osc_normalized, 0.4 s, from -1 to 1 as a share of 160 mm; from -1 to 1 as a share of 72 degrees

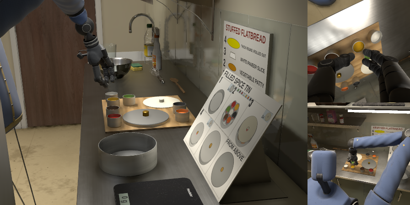R 555 200 141, 24 26 -94, 14 94 30, 21, tips 0 -23 176, 15 21 178, -15 21 178. Base. Camera 983 -1384 560, -13 94 -30, 99 13 -1

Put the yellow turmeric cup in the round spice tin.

[0.017, 0.031, -0.223, 0.081, 0.107, -0.178, 0.72, 0.000, 0.000, 0.000, 0.000, 0.000, 0.000, 0.000, 0.000, 0.000, 0.000, 0.000, 0.000]
